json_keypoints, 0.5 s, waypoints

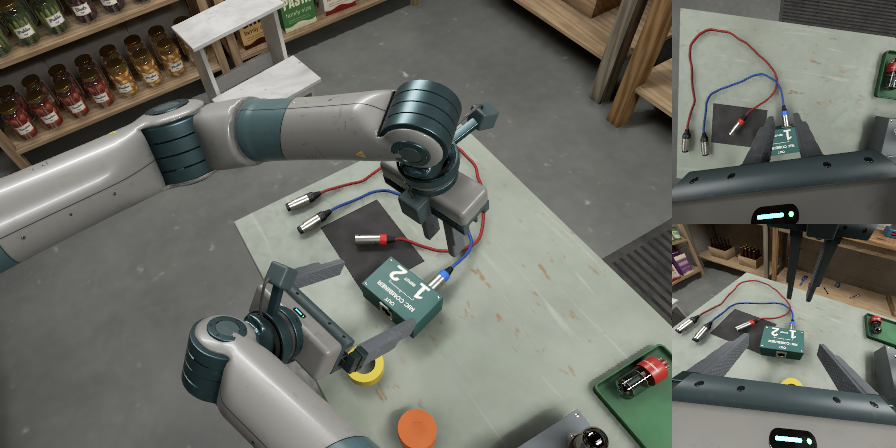R 607 130 113, 77 22 -60, 27 -96 0, 128. L 742 145 136, 18 3 -98, 27 -96 2, 34. Camera 474 -191 770, 19 56 -81, 88 -46 -12
{"right": {"points": [515.1, 104.0, 185.3, 587.2, 201.4, 113.4, 627.3, 59.2, 112.7]}, "left": {"points": [720.0, 142.0, 254.0, 749.2, 119.3, 136.7, 734.6, 171.4, 135.5]}}

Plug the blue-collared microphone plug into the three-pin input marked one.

{"right": {"points": [513.9, 103.6, 187.6, 586.1, 200.9, 115.5, 626.0, 58.3, 115.0]}, "left": {"points": [721.1, 142.2, 256.4, 750.1, 119.3, 139.1, 735.5, 171.4, 137.8]}}
